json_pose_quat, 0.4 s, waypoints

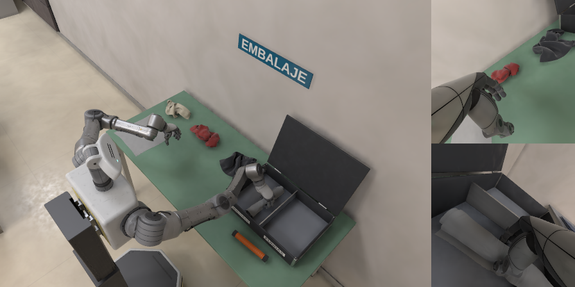R 771 -315 30, 0 0 -100, -1 -100 0, 28, tips 14 23 135, 26 68 136, 7 68 135, -11 67 132. L 591 301 184, -8 0 -100, -99 -8 8, 59, tips 12 -13 134, 25 -88 135, 7 -88 135, -12 -89 132. Base. Camera -128 -791 1603, 47 47 -75, 73 -69 2
{"right": {"position": [0.771, -0.315, 0.030], "rotation": [0.002, -1.000, 0.007, 0.002], "gripper": 0.028, "thumb": [0.014, 0.023, 0.135], "index": [0.026, 0.068, 0.136], "middle": [0.007, 0.068, 0.135], "ring": [-0.011, 0.067, 0.132]}, "left": {"position": [0.591, 0.301, 0.184], "rotation": [0.030, 0.734, -0.678, -0.030], "gripper": 0.059, "thumb": [0.012, -0.013, 0.134], "index": [0.025, -0.088, 0.135], "middle": [0.007, -0.088, 0.135], "ring": [-0.012, -0.089, 0.132]}, "base": [0.000, 0.000, 0.000]}

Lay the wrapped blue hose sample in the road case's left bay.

{"right": {"position": [0.772, -0.315, 0.029], "rotation": [0.002, -1.000, 0.008, 0.002], "gripper": 0.047, "thumb": [0.012, 0.014, 0.134], "index": [0.025, 0.088, 0.135], "middle": [0.007, 0.086, 0.135], "ring": [-0.011, 0.087, 0.132]}, "left": {"position": [0.592, 0.301, 0.184], "gripper": 0.060, "thumb": [0.013, -0.013, 0.134], "index": [0.025, -0.089, 0.135], "middle": [0.007, -0.089, 0.135]}}
